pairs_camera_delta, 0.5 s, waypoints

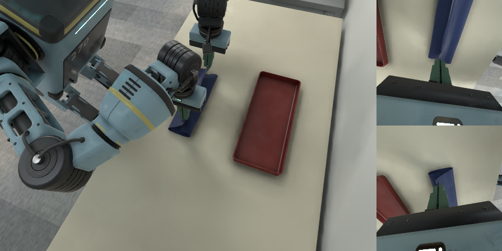R -11 -32 657, 3 47 88, -93 -31 20, 2. L 66 -207 751, 3 49 87, -93 -31 21, 2. Base. Camera 1440, -4 -48 -87

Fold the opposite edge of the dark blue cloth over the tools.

R: position x=+75 y=+46 z=+23 rotation rx=-0.3 ry=+0.3 rz=-0.2 grip=-1 | L: position x=+74 y=+45 z=+24 rotation rx=+0.3 ry=+0.6 rz=-0.3 grip=-2
